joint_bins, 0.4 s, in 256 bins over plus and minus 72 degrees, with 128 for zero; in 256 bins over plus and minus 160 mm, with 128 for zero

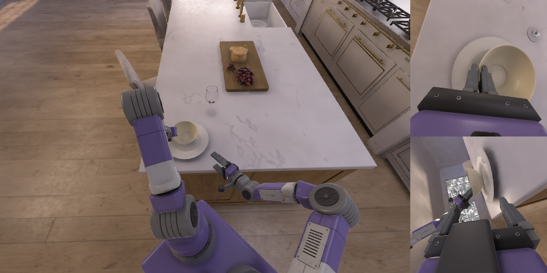R joints -7 80 21 110 123 42 -115, 336 277 1028, 9 97 -21, -2 -21 -98, 94. L joints 46 28 -20 120 139 22 32, 306 575 1012, 46 35 -82, 74 -66 14, 10. Torso joints 388. Camera 22 49 1816, 41 38 -83, 69 -73 0

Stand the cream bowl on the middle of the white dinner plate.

128 128 128 128 128 128 128 255 127 136 126 126 133 134 125 0 128
